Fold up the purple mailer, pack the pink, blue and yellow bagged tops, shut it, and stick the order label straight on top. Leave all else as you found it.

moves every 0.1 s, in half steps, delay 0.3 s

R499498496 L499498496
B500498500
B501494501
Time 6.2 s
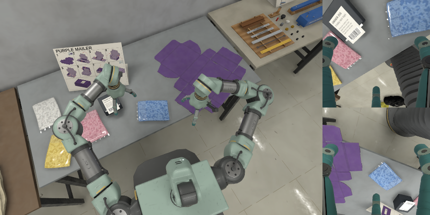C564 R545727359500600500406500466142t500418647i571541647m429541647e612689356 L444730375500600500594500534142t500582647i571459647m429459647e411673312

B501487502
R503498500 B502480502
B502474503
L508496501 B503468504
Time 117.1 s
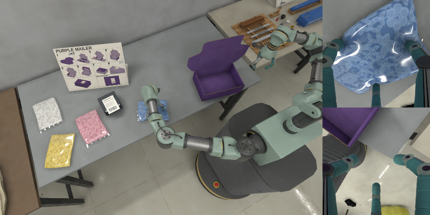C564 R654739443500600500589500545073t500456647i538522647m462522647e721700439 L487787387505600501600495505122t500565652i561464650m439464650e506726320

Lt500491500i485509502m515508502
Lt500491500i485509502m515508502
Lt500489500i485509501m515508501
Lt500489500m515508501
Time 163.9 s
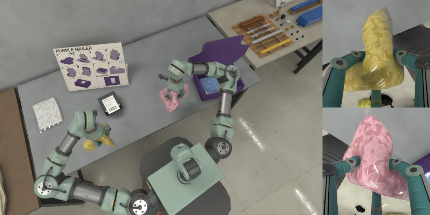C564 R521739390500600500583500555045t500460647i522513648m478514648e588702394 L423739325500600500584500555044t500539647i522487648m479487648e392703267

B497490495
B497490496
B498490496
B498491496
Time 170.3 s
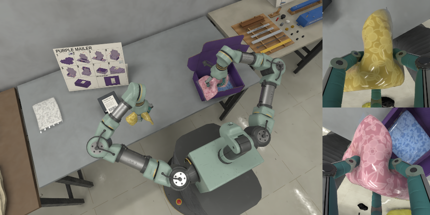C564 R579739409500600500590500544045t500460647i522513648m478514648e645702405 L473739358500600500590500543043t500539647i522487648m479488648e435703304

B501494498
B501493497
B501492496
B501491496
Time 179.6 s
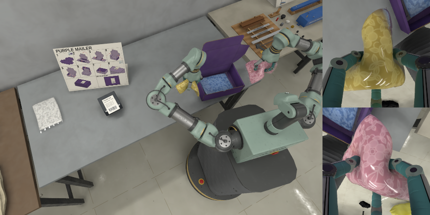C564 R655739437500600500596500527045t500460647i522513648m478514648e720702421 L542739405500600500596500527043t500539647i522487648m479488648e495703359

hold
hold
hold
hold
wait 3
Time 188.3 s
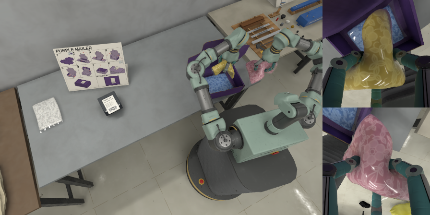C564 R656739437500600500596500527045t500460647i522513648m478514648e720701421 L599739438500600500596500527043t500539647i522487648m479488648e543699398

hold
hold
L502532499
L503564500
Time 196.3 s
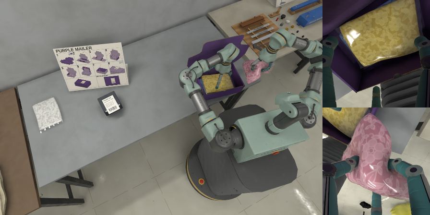C564 R644739437500600500596500527045t500460647i522513648m478514648e706700427 L590760432500600500596500527142t500582647i571459647m429459647e528715395

R346496499 L379444423
R354496500 L376442423
R399496499 L375444424
R453498498 L383448428e431472392
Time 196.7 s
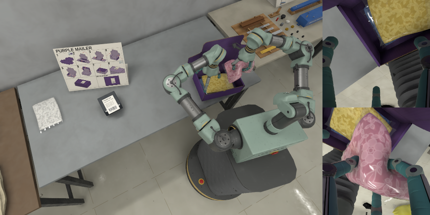C564 R615739437501600500596499527045t500460647i522513648m478514648e678698431 L566749419500600500596500527142t500582647i571459647m429459647e508708379

L423462451e457484427
L469480476
R506496501500500503500
R504498502 L503498500
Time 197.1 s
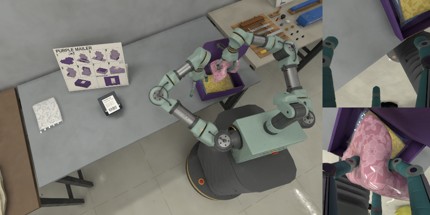C564 R598739437501600500596499527045t500460647i522513648m478514648e666697430 L544740406501600500596499527142t500582647i571459647m429459647e495703359

hold
hold
hold
R505496496
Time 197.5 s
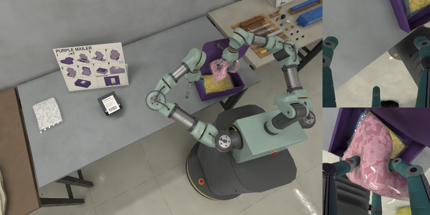C564 R598739438500600500596500527045t500460647i522513648m478514648e666697430 L542739405500600500596500526142t500582647i571459647m429459647e494703358

R506496495 L507496500
R506496495
R505496496
hold
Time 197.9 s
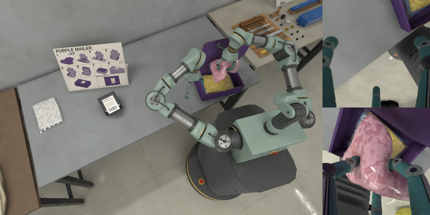C564 R598739438500600500596500527045t500460647i522513648m478514648e666697430 L542739404500600500596500527142t500582647i571459647m429459647e494703358

hold
hold
hold
hold
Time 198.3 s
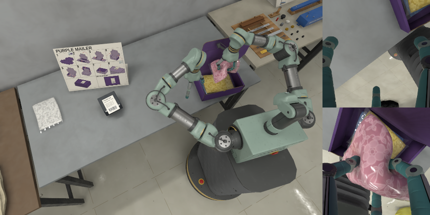C564 R599739437500600500596500527045t500460647i522513648m478514648e667697430 L542739404500600500596500527142t500582647i571459647m429459647e495703359

hold
hold
hold
hold
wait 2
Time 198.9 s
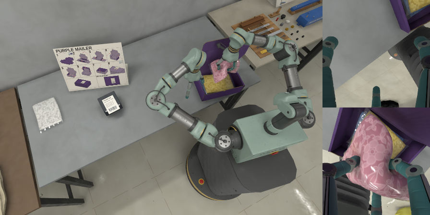C564 R599739437500600500596500527045t500460647i522513648m478514648e667697430 L542739405500600500596500527142t500582647i571459647m429459647e495703359

hold
hold
hold
hold
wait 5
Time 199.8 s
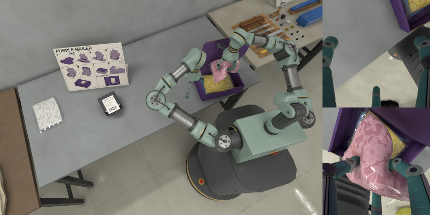C564 R599739437500600500596500527045t500460647i522513648m478514648e667697430 L542739405500600500596500527142t500582647i571459647m429459647e495703359

hold
hold
hold
hold
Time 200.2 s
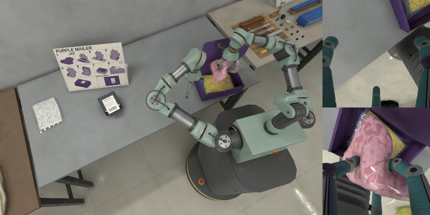C564 R599739437500600500596500527045t500460647i522513648m478514648e667697430 L542739405500600500596500527142t500582647i571459647m429459647e495703359

hold
hold
hold
hold
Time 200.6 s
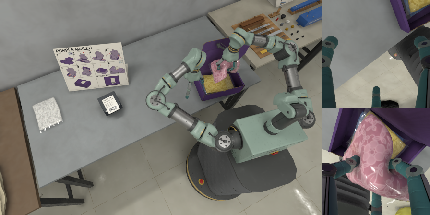C564 R599739437500600500596500527045t500460647i522513648m478514648e667697430 L542739405500600500596500527142t500582647i571459647m429459647e495703359

hold
hold
R503502498
R500528497500502500500e499530508
R500558497e496556515
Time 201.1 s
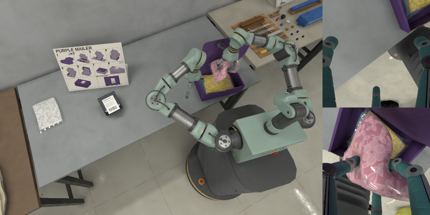C564 R599739437500600500596500527045t500460647i522513648m478514648e667697430 L542739405500600500596500527142t500582647i571459647m429459647e495703359

R500584497
R502592499
R503594498
R503594498
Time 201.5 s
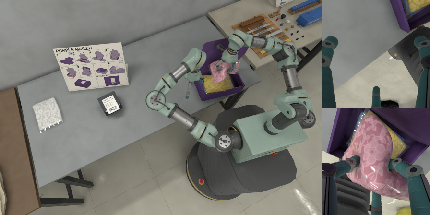C564 R598745437500600500597500526045t500460647i522513648m478514648e667705432 L542739404500600500596500527142t500582647i571459647m429459647e495703359

R502592499
R502590499
R502576499
R503558498
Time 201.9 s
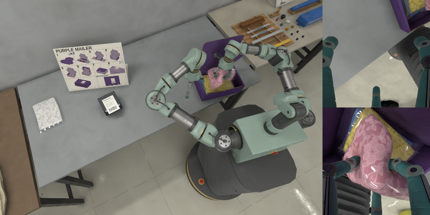C564 R598763437500600500597500526045t500460647i522513648m478514648e668717434 L542739405500600500596500527142t500582647i571459647m429459647e495703359

R503532498
hold
hold
hold
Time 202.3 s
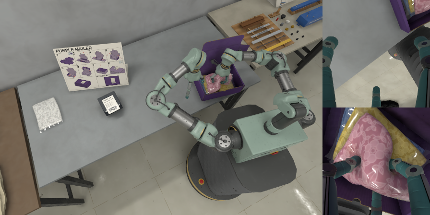C564 R598776437500600500597500526045t500460647i522513648m478514648e668725435 L542739405500600500596500527142t500582647i571459647m429459647e495703359

R502498499
hold
hold
R501500502
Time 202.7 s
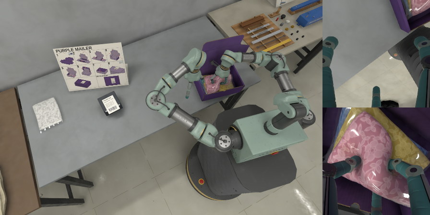C564 R598777437500600500597500526044t500460647i522513648m478514648e668725435 L542739404500600500596500527142t500582647i571459647m429459647e495703359

hold
hold
hold
hold
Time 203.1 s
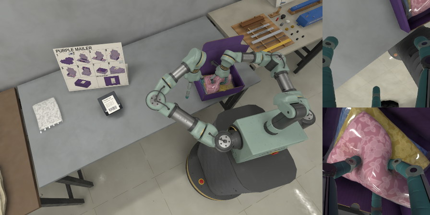C564 R598777437500600500597500526044t500460647i522513648m478514648e668725435 L542739404500600500596500527142t500582647i571459647m429459647e495703359

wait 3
Rt500482500i507504499m493503499
Rt500483501i514508503m486507503
Rt500486501i514508503m486507503
Rt500492501i514508502m486508502
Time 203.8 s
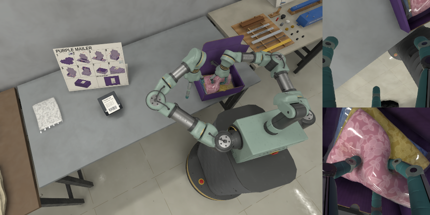C564 R598778437500600500597500526045t500460647i522513648m478514648e668725435 L542739404500600500596500527142t500582647i571459647m429459647e495703359

Rt500493500i514508500m486509500
Rt500493500i514509499m486509499
Rt500493500i514509498m486509499
Rt500494500i514509497m486509497
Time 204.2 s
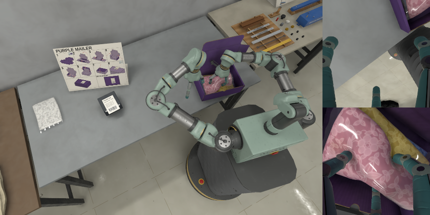C564 R598777438500600500597500526087t500440648i542524651m460522651e668725435 L542739405500600500596500527142t500582647i571459647m429459647e495703359

Rt500494500i512507497m488508497
Rt500494500i509505498m490506498
Rt500494500i507504499
Rt500494499i505503498m495503499
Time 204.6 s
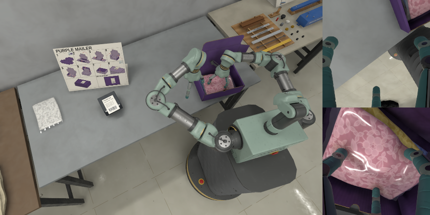C564 R598778437500600500597500526121t500432648i560535649m442534649e668725435 L542739404500600500596500527142t500582647i571459647m429459647e495703359

Rt500494499i506503499m495503499
Rt500494498i505503498m495503499
Rt500494499m495503499
R503494498t500497499i499499500m499500500 L504496499500496500500t500496500i497502500m504502500
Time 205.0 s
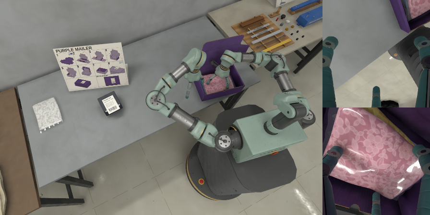C564 R598778437500600500597500526139t500424648i569540647m433539647e668725435 L542739404500600500596500527142t500582647i571459647m429459647e495703359

R503478498t500499500i498499501e496494501 L507490502500474497500t500488500i490506500m511506500
R503456498e497480500 L509484508500448493500i490506500
R502426499e496456498 L511478512500430490500t500491499i491505499m509505499
R503402498500502500500e495438496 L511476512498424491500t500494499i491505499m509505499
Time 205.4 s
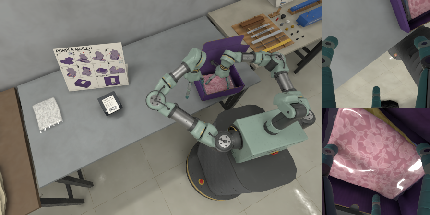C564 R598777437500600500597500526142t500418646i572542646m428541646e668725435 L542739405500600500596500528142t500579647i569460647m432461647e495703359

R509382498501510502500 L513476510498424491500t500495500i491506500m510506500
R522374499500524503500 L513474510498424491500t500494500i490506500m511506500
R545392503496550505500 L514476512500424490500t500493500i489506500m511506500
R561420504493570508500 L513478510500428490500t500492500i490506500m510506500
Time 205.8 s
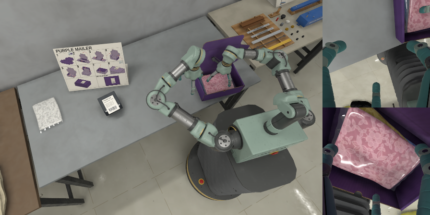C564 R598764437500600500597500525142t500418647i571541646m429541646e668715434 L544735407506600501576495565114t500566646i556468646m445468646e496704361

R551456504495558506500 L510484507500450493500t500492500i496502500m504503500
R527480502 Lt500492500i496502500m503502500
Lt500492500m502501500
Lt500501500i496503500m505502500
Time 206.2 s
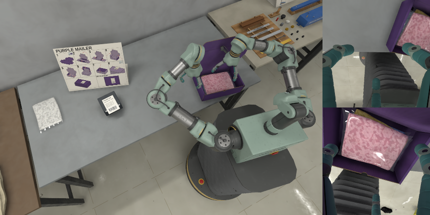C564 R606746438496600498600504494142t500418647i571541646m429541646e676707434 L546731409511599504539492592090t500558647i544475647m457475646e496706363

R500498497500500500500 Lt500492500i485509498m514508498
Lt500497500i497502500m503502500
Lt500486499i489506498m510506498
Lt500499500i507496501m493496501
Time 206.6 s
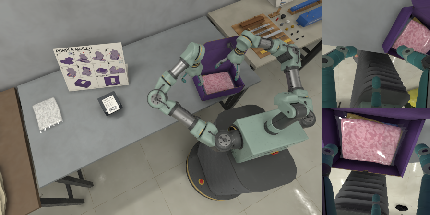C564 R607745438495600498599504487142t500418647i571541646m429541646e677707434 L546731409512599504533492594080t500552647i540477647m460477647e496706363

Lt500502500
hold
hold
Li502499500
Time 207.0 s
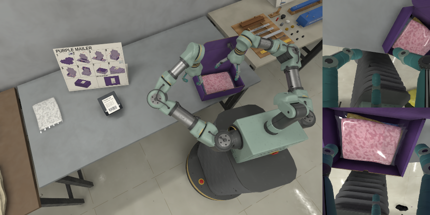C564 R607745438495600498599504486142t500418647i571541646m429541646e677707434 L546731409512599504533492594066t500543646i535480646m465480646e496706363

R517490500498518501500t500509500i492496500m508496500 L504492502500486500500
R544474502496550505500t500512500i489494500m511494500 L508486504499460496500
R569460505494580509500t500511500i490494500m510494500e564514499 L512478509500438493500e506496508
R583454507493596510500t500508500i490494500m510494500e575516496 L516476511498426491500e507498510
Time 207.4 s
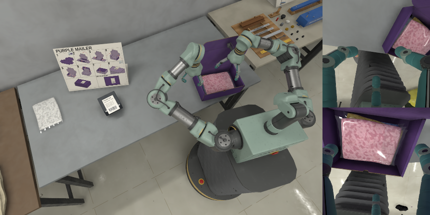C564 R607745438495600498599504486142t500418647i571541646m429541646e677707434 L546731409512599504533492594077t500547647i540477647m460477647e496706363

R585452506490598510500t500506500i490494500m510494500e575514493 L516474511498424491500e508492507
R582452506490598510500t500505500i490494500m510494500e578500486 L513476510499422488500e506496508
R579452505492598509500t500505500i490494500m510494500e577490482 L511476512500424490500
R579452505492598509500t500507500i490494500m510494500e576482478 L511476512500424490500
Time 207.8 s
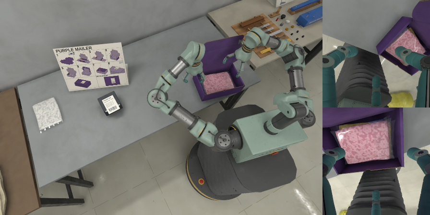C564 R619739440489599498581508442117t500433647i557533647m443533647e690710433 L548728411513599508496492600078t500547647i541477647m460477647e497705365

R581452504492598509500t500508500i491495500m504498500e573486474 L514476515498424491500e511492514
R582454506493598510500t500509500i496498500m504498500e574482472 L513476523498424491500e516482515
R574454514493594510500t500509500i497499500m504498500e561480471 L511476542498434491500e522474519
R559452531492590509500t500508500i499499500e543470475 L510478566500450493500e531476531
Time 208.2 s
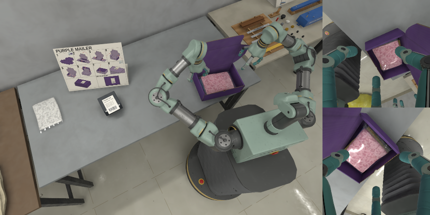C564 R633730441483598502532507405093t500440647i545526647m455526647e705707429 L550724414514598515450494587078t500547647i541477647m460477647e499705366

R527458555493574508500t500502500i490494499m509495499e510468487 L507482582499470496500
R489468581495546504500t500502500i499499500m501500500 L503486590
R457480595498520501500t500507499i493496499m507496499 L500490593
R441484600t500502499i504502500m497502500 L499490591
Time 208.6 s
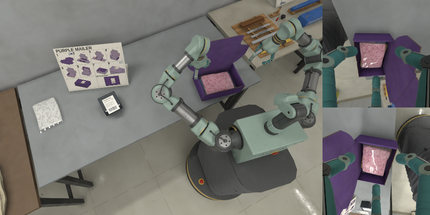C564 R645722445479597508474503404080t500451647i541524647m459524647e714703424 L552720423513597519421499562078t500547647i541477647m460477647e504700371

R448488580 L499490571
R469492546t500498500 L502492539
R490496513503500500500
R500496497
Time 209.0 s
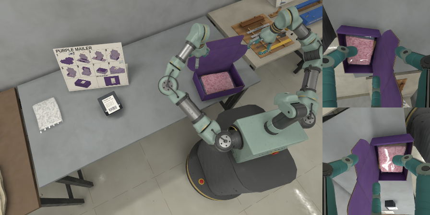C564 R638718462479597509460500408072t500454646i537521646m463522646e701697427 L552718440513598518419500559078t500547647i541477647m460477647e513696379

hold
hold
L499500498
R499498498
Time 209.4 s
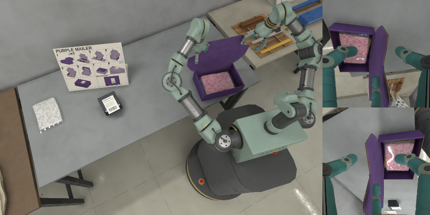C564 R636718466479597510460501408078t500453646i540523646m460523646e699696428 L552718443512597519419499559078t500547647i541477647m460477647e514695379

R498498497 L497500500
hold
hold
hold
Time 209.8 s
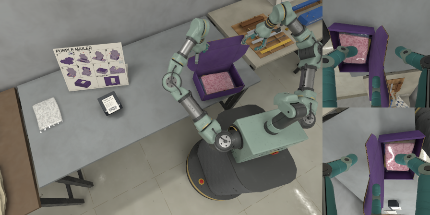C564 R636718466479597510460501408078t500453646i540523646m460523646e699697428 L552718443512597519419499559078t500547647i541477647m460477647e514696379

R494524499 L504526502
R490552503 L509552508503500500500
R486570505 L511572514
R488570507503500500500 L511568514
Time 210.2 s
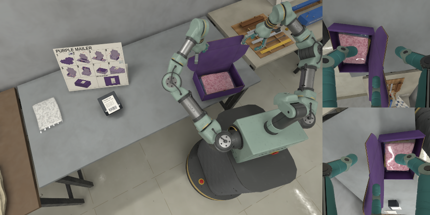C564 R635719466479597510460501408078t500453646i540523646m460523646e699697428 L552719444512597519419499559078t500547647i541477647m460477647e514696380

R488562504 L511562512
R490550500501504502500 L509550506500498500500
R491528492497518502500 L512528499498482497500
R494510485492534503500 L514508489497466492500
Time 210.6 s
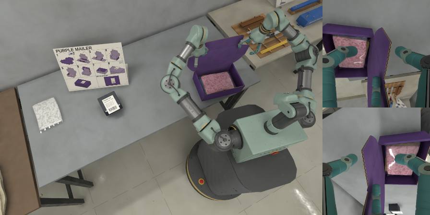C564 R633732468479597511460502408078t500453646i540523646m460523646e700707430 L554732447512597520419498559078t500547647i541477647m460477647e512706382

R493496478491544504500 L518496484496454491500
R492492476489548506500 L518494481494452489500
R491492474489550506500 L520492483494450489500m499500500
R488492474489550506500 L522492483494450489500
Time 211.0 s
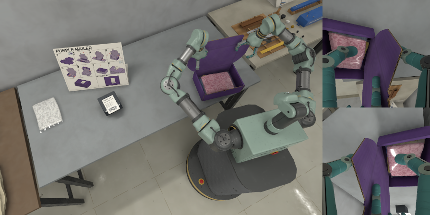C564 R632736466479597511445498416078t500453646i540523646m460524646e700710431 L556736446512597520411502545078t500547647i541477647m460477647e512710383

R484492472489550506500 L526492485493450490500m497501500
R478492471489550506500m497499500 L531492484493450490500t500498500m495501500
R470492467489550506500m496499500e478496504 L542492486494450489500m494501500e518496514
R462494463489548506500t500503501m495499501e474494505 L550494487494452489500t500497500m493501500e523494517
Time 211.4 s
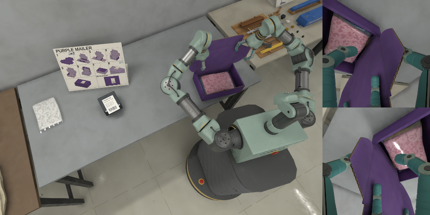C564 R630735462479597511423491437078t500451646i540523646m462524646e698712432 L560735443512597520402509515077t500549647i541477647m463476647e513711384

R448494461491538504500 L562494493496462491500e535494526
R442496464494524505500t500505500m496500500 L566496498495474494500t500496500m494499500
R455498474497512502500t500504499i496498500m504498499e462496506 L550498500t500495500
R479492486t500508499i490495499m512494498e481490502 L526492498t500497500i499501500m500499500
